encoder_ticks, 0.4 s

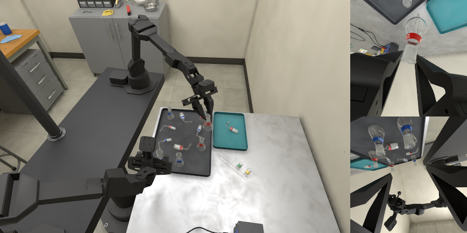R joints 37 16 106 72 48 -105, 363 -63 159, -7 83 -55, -100 -8 0, 62. L joints 33 18 87 17 32 -25, 526 124 208, 49 -51 -71, 74 68 2, 22. Camera 566 -437 819, -21 64 -74, 97 25 -5
2468,2234,3251,2865,2592,849,62,2429,2251,3035,2240,2416,1762,22

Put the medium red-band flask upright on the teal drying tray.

2468,2233,3252,2865,2592,849,62,2388,2333,2978,2146,2375,1910,17
